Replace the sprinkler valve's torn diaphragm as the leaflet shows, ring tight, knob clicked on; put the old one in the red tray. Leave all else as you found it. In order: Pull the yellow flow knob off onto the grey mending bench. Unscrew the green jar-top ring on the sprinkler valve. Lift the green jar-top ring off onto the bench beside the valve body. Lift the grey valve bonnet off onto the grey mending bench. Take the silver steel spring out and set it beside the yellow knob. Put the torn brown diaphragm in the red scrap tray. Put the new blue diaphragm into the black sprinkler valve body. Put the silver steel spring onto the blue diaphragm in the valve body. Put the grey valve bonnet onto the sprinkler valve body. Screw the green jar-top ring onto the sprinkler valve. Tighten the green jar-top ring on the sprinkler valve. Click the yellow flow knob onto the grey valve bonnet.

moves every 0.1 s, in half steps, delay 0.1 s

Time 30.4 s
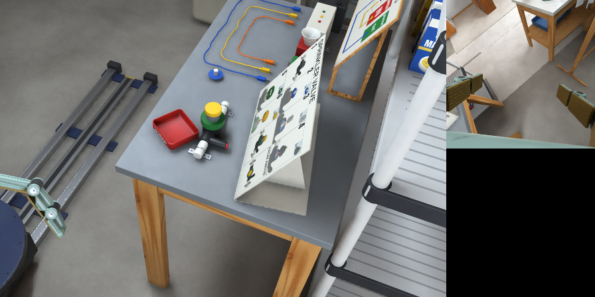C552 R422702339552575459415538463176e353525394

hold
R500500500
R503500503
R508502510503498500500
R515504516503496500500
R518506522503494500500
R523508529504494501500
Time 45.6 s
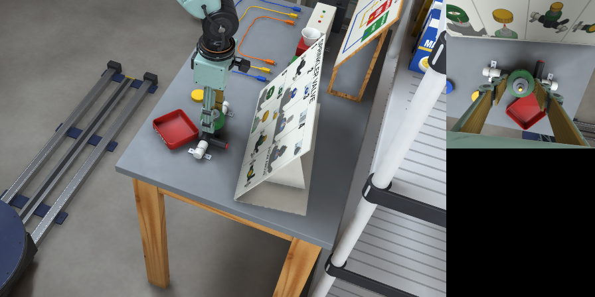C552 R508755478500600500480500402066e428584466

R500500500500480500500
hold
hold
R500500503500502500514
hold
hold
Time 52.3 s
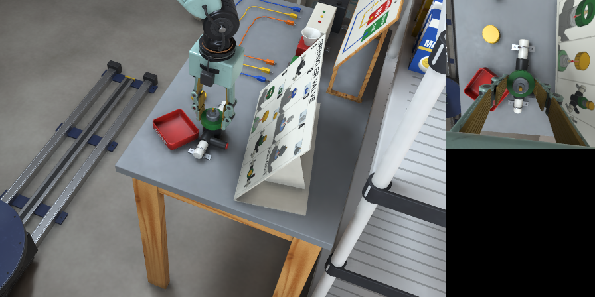C552 R508755478500600500596500473066e428584466

R499498501500418500500
R499498501500420500500
R499498501500420500500
R499498501500418500500
R499498501500418500500
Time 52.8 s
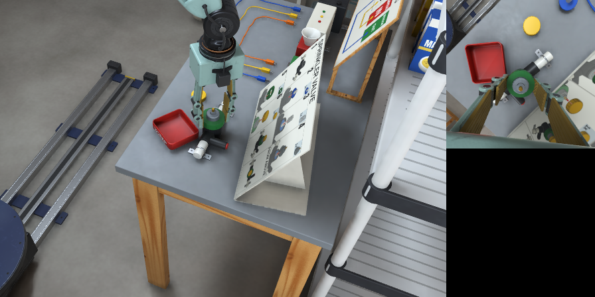C552 R508755478500600500587500549066e428584466

R499500501500420500500
R499500501500420500500
R499500501500418500500
R499500501500418500500
R499500501500420500500
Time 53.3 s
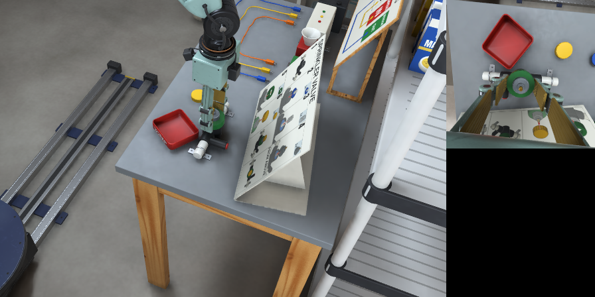C552 R508755478500600500527500596066e428584466

R499500501500420500500
R499500501500418500500
R499500501500418500500
R499500501500418500500
R499500501500420500500
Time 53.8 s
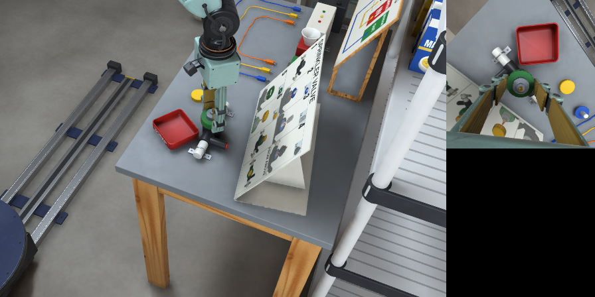C552 R508754478500600500452500588066e428584466

R499500501500418500500
R499500501500418500500
R499500501500418500500
R499502501500420500500
R499502501500420500500
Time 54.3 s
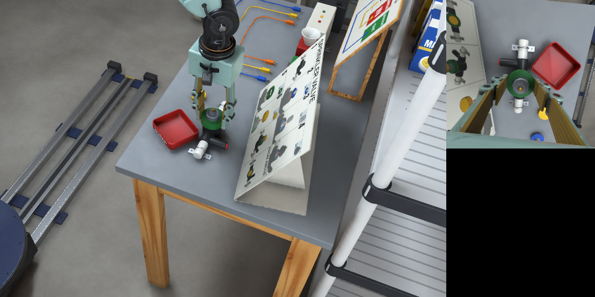C552 R508754478500600500404500528066e428584466

R499502501500418500500
R499502501500418500500
R499502501500418500500
R499502501500420500500
R499502501500420500500
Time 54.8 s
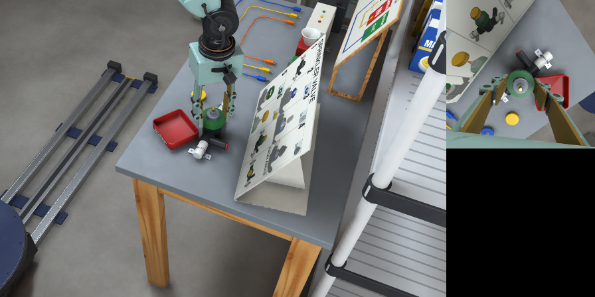C552 R508754478500600500409500459066e428584466

R499502501500418500500
R499502501500418500500
R499502501500420500500
R499502501500424500500
R499502501500440500500
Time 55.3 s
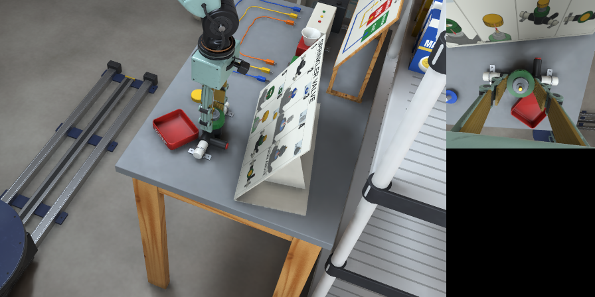C552 R508754478500600500470500405066e428584466

R499500501500458500500
R499500501500478500500
hold
hold
R499500501500500500514
